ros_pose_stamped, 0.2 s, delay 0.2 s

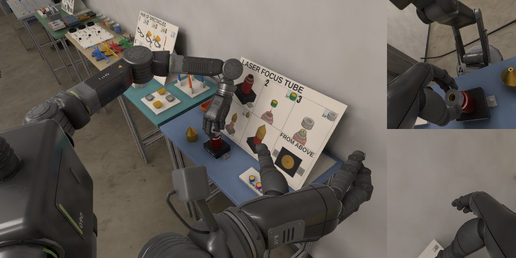R 470 -212 471, 59 79 -18, 80 -59 6, 96, tips 15 -12 123, 21 106 124, 4 106 125, -13 107 122, -28 104 102. L 477 282 100, 0 1 -100, 81 59 0, 27, tips 15 -27 124, 24 -68 125, 6 -69 126, -10 -40 63, -21 -39 57. Base. Camera 297 -415 756, 11 74 -66, 95 -27 -14
right_pose: {position: {x: 0.4701, y: -0.2119, z: 0.4713}, orientation: {x: -0.676, y: -0.362, z: -0.582, w: 0.271}}
right_gripper: {position: 0.0960}
right_thumb: {thumb_x: 0.0150, thumb_y: -0.0120, thumb_z: 0.1231}
right_index: {index_x: 0.0211, index_y: 0.1056, index_z: 0.1242}
right_middle: {middle_x: 0.0040, middle_y: 0.1063, middle_z: 0.1253}
right_ring: {ring_x: -0.0125, ring_y: 0.1067, ring_z: 0.1216}
right_little: {little_x: -0.0281, little_y: 0.1044, little_z: 0.1022}
left_pose: {position: {x: 0.4770, y: 0.2822, z: 0.1003}, orientation: {x: -0.452, y: -0.892, z: -0.003, w: 0.003}}
left_gripper: {position: 0.0266}
left_thumb: {thumb_x: 0.0151, thumb_y: -0.0267, thumb_z: 0.1242}
left_index: {index_x: 0.0241, index_y: -0.0678, index_z: 0.1253}
left_middle: {middle_x: 0.0062, middle_y: -0.0688, middle_z: 0.1256}
left_ring: {ring_x: -0.0096, ring_y: -0.0401, ring_z: 0.0634}
left_little: {little_x: -0.0215, little_y: -0.0394, little_z: 0.0570}
base: {forward: 0.0000, left: 0.0000, turn_left: 0.000}

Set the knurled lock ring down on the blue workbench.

right_pose: {position: {x: 0.4695, y: -0.2115, z: 0.4718}, orientation: {x: -0.676, y: -0.362, z: -0.583, w: 0.270}}
right_thumb: {thumb_x: 0.0149, thumb_y: -0.0120, thumb_z: 0.1231}
left_pose: {position: {x: 0.4763, y: 0.2833, z: 0.1015}, orientation: {x: -0.019, y: -1.000, z: -0.003, w: 0.001}}
left_gripper: {position: 0.0111}
left_thumb: {thumb_x: 0.0160, thumb_y: -0.0395, thumb_z: 0.1203}
left_index: {index_x: 0.0231, index_y: -0.0608, index_z: 0.1233}
left_middle: {middle_x: 0.0062, middle_y: -0.0608, middle_z: 0.1226}
left_ring: {ring_x: -0.0096, ring_y: -0.0402, ring_z: 0.0587}
left_little: {little_x: -0.0209, little_y: -0.0397, little_z: 0.0536}
base: {forward: 0.0000, left: 0.0001, turn_left: 0.000}
